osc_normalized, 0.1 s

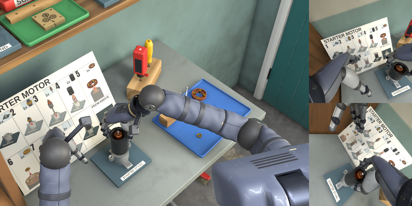R 612 30 148, 0 0 -100, 72 69 0, 50, tips 16 13 124, 24 79 125, 6 78 125, -10 43 56, -22 42 51. L 596 182 207, 9 -38 -92, -97 -24 0, 96, tips 15 12 123, 21 -106 124, 4 -106 125, -13 -107 122, -28 -104 102. Base. Camera -82 304 1145, 57 -33 -75, -49 -87 1

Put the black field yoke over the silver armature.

[0.000, -0.001, -0.029, 0.000, 0.000, 0.000, 0.26, 0.000, 0.000, 0.000, 0.000, 0.000, 0.000, 0.000, 0.000, 0.000, 0.000, 0.000, 0.000, 0.000, 0.000, 0.000, 0.000, 0.000, 0.000, 0.000, 0.000, 0.000, -1.00, 0.000, 0.000, 0.000, 0.000, 0.000, 0.000, 0.000, 0.000, 0.000, 0.000, 0.000, 0.000, 0.000, 0.000, 0.000, 0.000, 0.000, 0.000]
